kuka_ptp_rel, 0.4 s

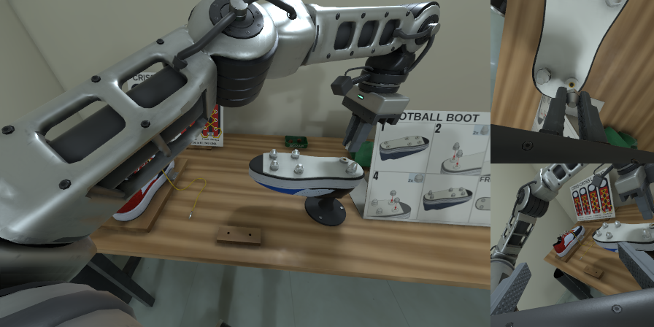R joints 22 41 31 134 -59 84 9, 299 -191 340, 28 95 -16, 88 -32 -37, 110. L joints 114 -13 -114 37 -53 92 162, 528 -55 218, 0 0 -100, 90 44 0, 16. Torso joints 343. Base. Camera 119 35 428, 72 32 -62, 41 -91 0

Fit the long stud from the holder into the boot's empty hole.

R: PTP_REL {A1 0.02, A2 0.00, A3 -0.06, A4 -0.03, A5 -0.03, A6 -0.01, A7 -0.02}
L: PTP_REL {A1 -0.66, A2 0.69, A3 -0.31, A4 2.19, A5 -0.48, A6 -1.75, A7 1.03}
L: GRIP(0.3)
